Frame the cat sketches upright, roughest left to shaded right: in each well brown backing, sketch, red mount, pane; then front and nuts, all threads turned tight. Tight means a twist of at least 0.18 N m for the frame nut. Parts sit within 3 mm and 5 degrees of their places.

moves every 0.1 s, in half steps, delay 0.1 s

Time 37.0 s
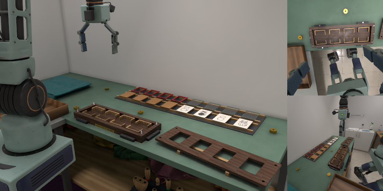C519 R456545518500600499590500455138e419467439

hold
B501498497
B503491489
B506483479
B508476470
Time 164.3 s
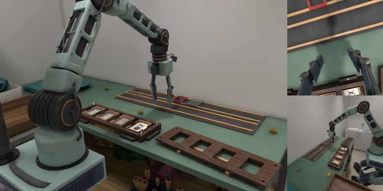C519 R522602536505600506579500439070e465493470

R560500590509500495500
R558502589507500494500
R559506588507500494500
R557510587506500496500
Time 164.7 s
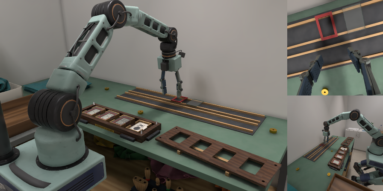C519 R535602556508599510579500439070e473507482

R554514579506500496500
R539524557
R522524535
R511514515
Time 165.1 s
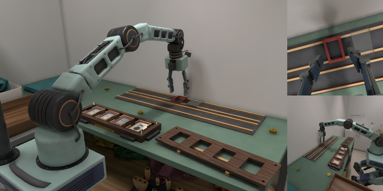C519 R544606570510599512579499439070e483528492

R504504506
R501500503503500499500
hold
hold
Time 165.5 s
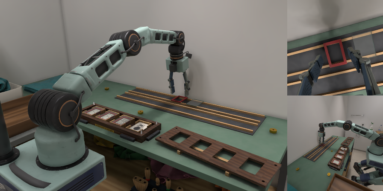C519 R545608572511598514579500439070e484532493

R498516499
R499530502498500499500
R499532502
R500524500
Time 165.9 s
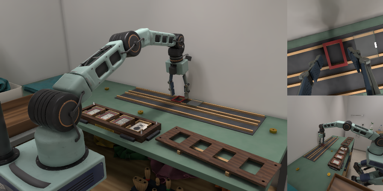C519 R545612572511599513579499439070e484533493

R501512498
R500508500
hold
hold
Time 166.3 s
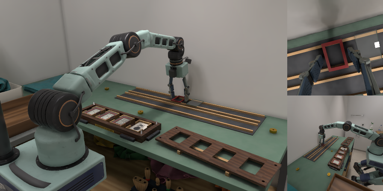C519 R545615572511599513579499439070e484534494

R500500500500500500480
hold
hold
hold
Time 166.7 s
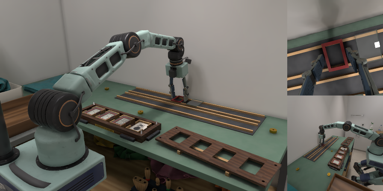C519 R545615572511599513579499439056e484534494

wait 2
R500496500500500500492
R499478497
R495458491
R478448469
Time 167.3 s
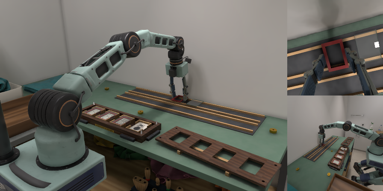C519 R545613572511599513579499439055e484533493

R461450443
R450460423
R443478413
R441492408
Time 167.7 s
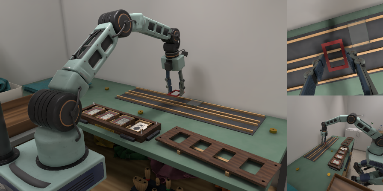C519 R538602561512598514579499439055e476512485

R439498407
R439500407e452436443
R441502408
R441502408
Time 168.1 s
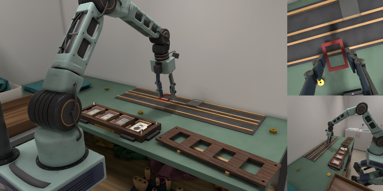C519 R525601541512598514579499439055e465493471

R442502406
R442502406
R441500408
R440500410499500502500
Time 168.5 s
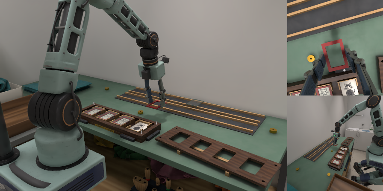C519 R513601523512598514579500439055e456483456

R442502411
R444508411
R448514417
R465526444
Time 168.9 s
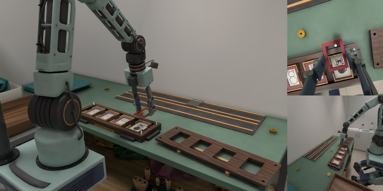C519 R498602501511598515579500439055e449476438

R483534473
R495526491
hold
R500500500
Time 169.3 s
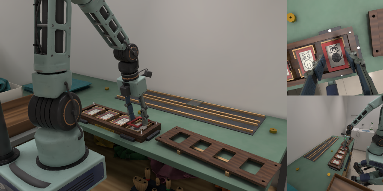C519 R493608493511598514579500439055e447475435

hold
hold
R500504500
R499510502497500501500
R499512502
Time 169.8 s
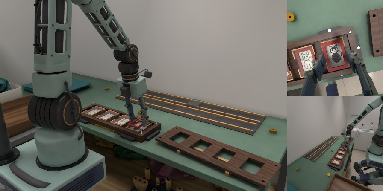C519 R493608493511599514579500439055e448476435

R502510501
R500510500
R500512500
R500512500
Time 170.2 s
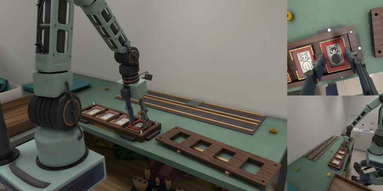C519 R493611493510599513579500439055e449476438

R500510500
R500508500
hold
hold
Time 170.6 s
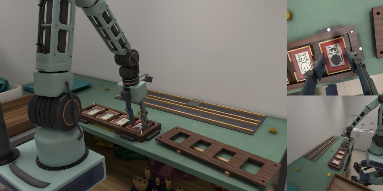C519 R493612493510599513579500439055e449477440

R500502500500500500510
R500500500500500500507
hold
hold
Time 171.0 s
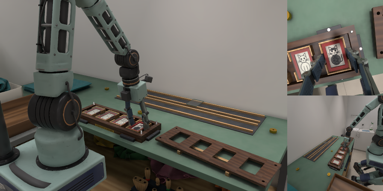C519 R493613493510599513579500439063e449477440

R500490500
R500470500
R514456512500500500508
R538454538
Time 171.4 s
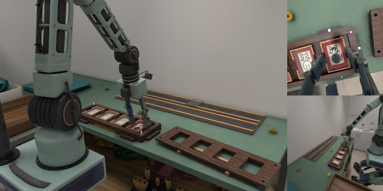C519 R493608493510599513579500439062e448476437

R560466558
R574482568
R576494571
R579500574
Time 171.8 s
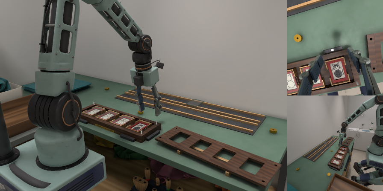C519 R507602506510599512579500439070e452478444

R578500574503500499500
R578500574
R576500573e540544565
R576500573
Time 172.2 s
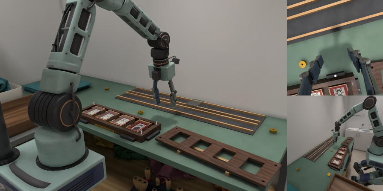C519 R525602522509599513579500439070e462486459

R578500574
R580500573
R577500576
R577502576503500497500
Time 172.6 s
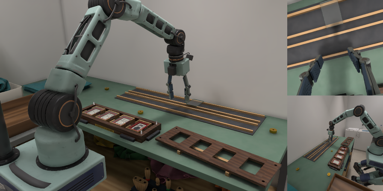C519 R542602538510599512579500439070e473499473

R576506571
R574510568
R564516559
R542524539
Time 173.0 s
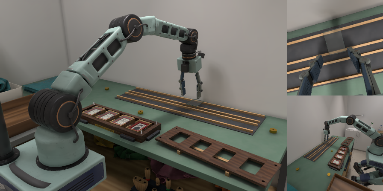C519 R558604553510599513579500439070e487519483

R523522523
R511510511
hold
hold
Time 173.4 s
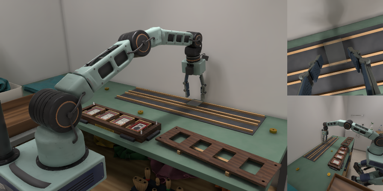C519 R563608558511599513579500439070e493532487

hold
hold
R499498502
R501498503
hold
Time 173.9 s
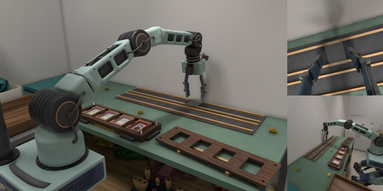C519 R562608558511598514579500439070e493532487

hold
hold
R500516500
R500532500
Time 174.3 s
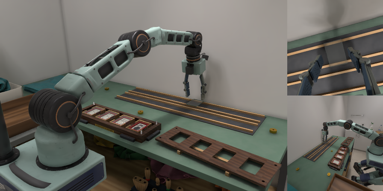C519 R563607558511598514579500439070e493532487

R500532500
R500522500
R500514500
R502508501
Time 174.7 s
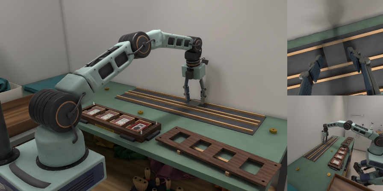C519 R563613558511598514579500439070e493533487

R502502501
R500500500
R500500500498500499480
hold
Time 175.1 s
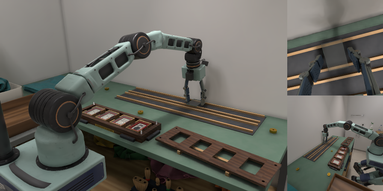C519 R563615558511598514579500439070e493534487

R500500500500500500500
hold
hold
hold
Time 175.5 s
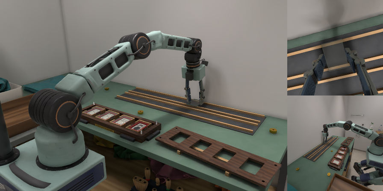C519 R563615558511599513579499439055e493534487

R500498500500500500492
R498478499
R492458492
R470448472
R448450452
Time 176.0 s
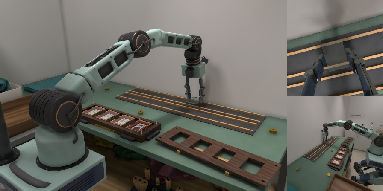C519 R563611558511598513579499439055e492531487

R431458436
R424478429
R421492426
R421498424
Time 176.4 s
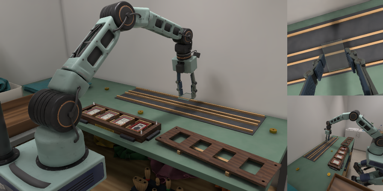C519 R548602545512598514579499439055e479506477

R418500422
R420502423e444442448
R420502423e446448447
R421502424e450454442
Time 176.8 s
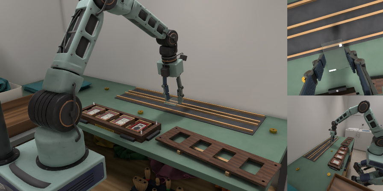C519 R533601530512598514579499439055e466490465

R421500424
R421500426
R419502425
R421502426
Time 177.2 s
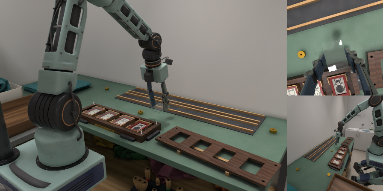C519 R513601511512598514579499439055e455480451

R424506427
R431514432
R452526454499500502500
R477534477
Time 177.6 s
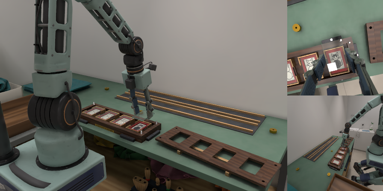C519 R496603496512598514579499439055e447475435

R492524492
R498508499
R500500500
hold
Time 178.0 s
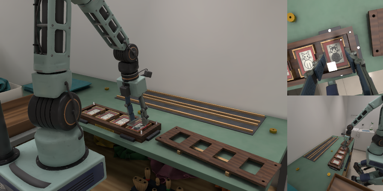C519 R493607493511598514579500439055e447475435

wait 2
R500502500
R500506500498502499500
R500510500
R501512503498500499500
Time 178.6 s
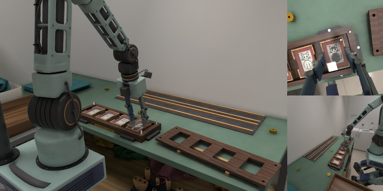C519 R493608493511599513578499438055e447476436

R500512500
R500510500
R500508500
hold
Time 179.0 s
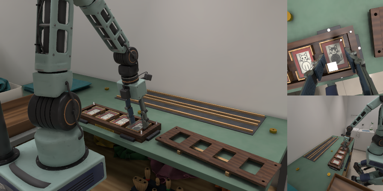C519 R493611493511599512579499438055e448476438

hold
hold
R500500500500500500510
R500500500500500500507
hold
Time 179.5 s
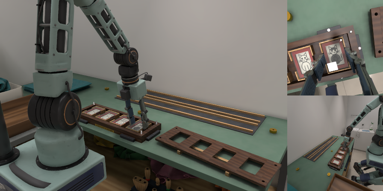C519 R493611493511599512579499438056e448476439

hold
R500490500
R501472498
R513458490499500502494
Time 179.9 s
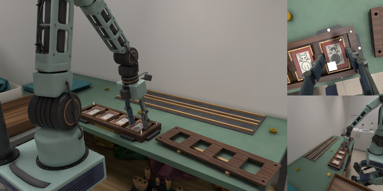C519 R493610493511599512579499438062e448476438

R539454473499502502500
R563464457497502503500
R576480447496502505500
R582496443494504504500
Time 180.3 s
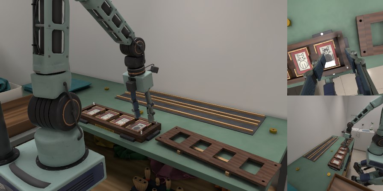C519 R501601487510599512578499438056e447475432

R586502440494504504500
R586502440494504504500
R584502440494506504500
R584500440494506504500
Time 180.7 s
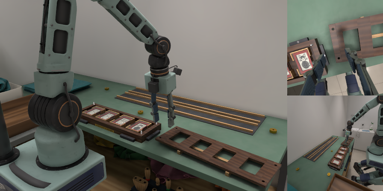C519 R519601475506600508577501436056e454476437

R583500442495504502500
R586502440495504502500
R585504442494504504500
R582508443494504504500
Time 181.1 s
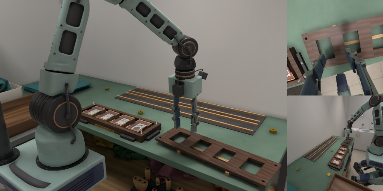C519 R538601461503600504574501433056e466480442

R579514446495502502500e561532521
R564520455e553530518
R543524470498502499500e539522510
R522522483
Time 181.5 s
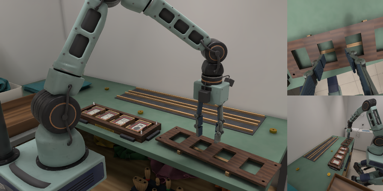C519 R554604450499600501573501432056e480487447

R509512495
hold
hold
R494516500498500499500
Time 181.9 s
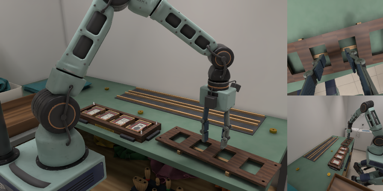C519 R557607448500600500572500431056e483489447

R492532499497500501500
R494534500
R498524499
R500514500
